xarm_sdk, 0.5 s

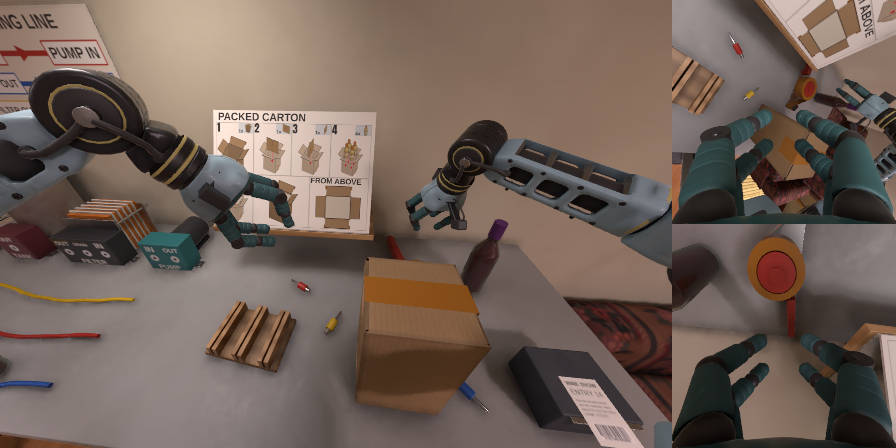R 552 -314 220, 41 -5 -91, 11 99 0, 34, tips 19 -25 131, 19 25 131, -19 25 131, -19 -25 131. L 449 30 320, 19 -58 -79, 24 -75 61, 24, tips 19 20 131, 19 -20 131, -19 -20 131, -19 20 131. Base. Head -10 35. Camera 142 -18 530, 80 -14 -58, -17 -98 0
right.set_servo_cartesian([551.9, -313.9, 219.9, -179.8, 24.7, 173.8])
right.set_gripper_position(257)
right.move_thumb(18.5, -25.0, 130.6)
right.move_index(18.6, 24.9, 130.7)
right.move_middle(-18.6, 24.9, 130.7)
right.move_ring(-18.6, -25.3, 131.2)
left.set_servo_cartesian([449.5, 29.8, 320.5, 142.3, 0.0, 18.0])
left.set_gripper_position(181)
left.move_thumb(18.5, 20.0, 131.1)
left.move_index(18.6, -19.9, 131.1)
left.move_middle(-18.6, -20.2, 131.0)
left.move_ring(-18.6, 20.2, 131.3)
base.move(0.0, 0.0, 0.0)
head.move(-10.0, 35.1)

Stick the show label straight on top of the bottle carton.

right.set_servo_cartesian([550.3, -312.9, 221.3, -179.7, 24.8, 173.8])
right.set_gripper_position(261)
right.move_thumb(18.5, -25.8, 130.7)
right.move_index(18.6, 25.4, 130.7)
right.move_middle(-18.6, 25.0, 130.6)
right.move_ring(-18.6, -25.4, 131.2)
left.set_servo_cartesian([447.7, 31.0, 321.3, 142.2, -0.1, 18.0])
left.set_gripper_position(178)
left.move_thumb(18.5, 19.2, 131.1)
left.move_index(18.6, -19.6, 131.2)
left.move_middle(-18.6, -20.4, 131.1)
left.move_ring(-18.6, 20.5, 131.4)
base.move(-21.3, 49.8, -12.2)
